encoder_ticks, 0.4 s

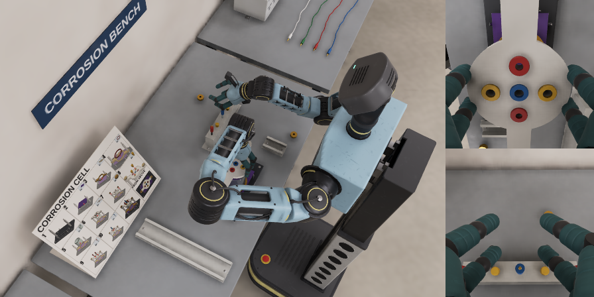R joints 20 6 -32 116 -7 -85 117, 554 -74 1047, 76 7 -64, 9 -100 0, 38, tips 19 -27 131, 19 27 131, -19 27 131, -19 -27 131. L joints 110 42 -114 128 -84 76 86, 353 127 1029, -1 5 -100, 100 9 -1, 86, tips 19 50 132, 19 -52 132, -19 -52 132, -19 50 132. Torso joints 781. Base. Camera 49 750 2329, 25 -43 -87, -84 -54 3
2275,2118,1687,3370,1965,1078,3382,38,19,-27,131,19,27,131,-19,27,131,-19,-27,131,3300,2526,756,3499,1093,2917,3032,86,19,50,132,19,-52,132,-19,-52,132,-19,50,132,781,0,0,2048

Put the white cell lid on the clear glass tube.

2275,2118,1687,3370,1965,1078,3382,37,19,-27,131,19,27,131,-19,27,131,-19,-27,131,3285,2520,745,3493,1074,2905,3035,71,19,22,130,19,-6,126,-19,-6,125,-19,7,126,781,0,0,2048
